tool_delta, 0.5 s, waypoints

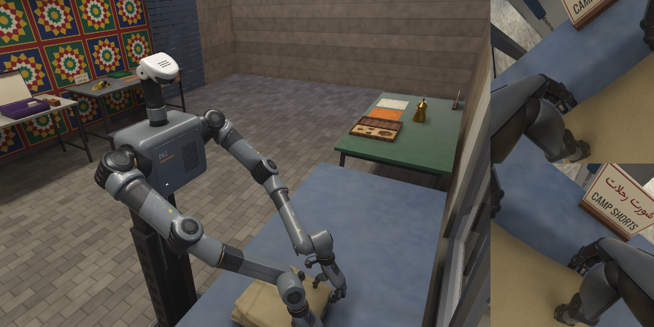R 145 999 626, -22 95 23, 79 31 -53, 58, tips 17 9 124, 27 84 125, 6 84 124, -16 84 121. L 246 1002 780, -28 95 13, -80 -31 52, 58, tips 17 -9 124, 27 -84 125, 6 -84 124, -16 -84 121. Base. Camera 1071, -2 49 87, 100 5 0

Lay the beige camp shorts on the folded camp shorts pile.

R500504498500500500499t500500500i500500500m500500501r500500500 L500496498500500500501t500501500i500500500m500500500r500501500 B500500500
